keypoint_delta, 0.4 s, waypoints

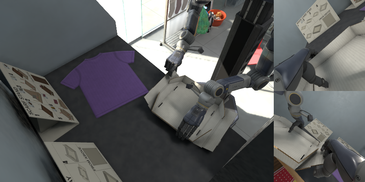R 157 898 733, -29 83 -47, -42 -56 -72, 28, tips 16 17 107, 16 77 108, 6 43 74, -10 40 66, -21 39 60. L 198 946 439, -17 97 -19, 65 25 71, 96, tips 13 10 122, 21 -105 124, 4 -106 125, -12 -107 122, -28 -103 103. Base. Camera 1738, -3 82 58, 100 4 0

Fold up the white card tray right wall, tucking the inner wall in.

R500499498500499499503505505t504499498i500500500m500500502r500500499l500500500 L502513502491498490506500506t505499501i500508503m500500500r500500500l500499500 B500500500
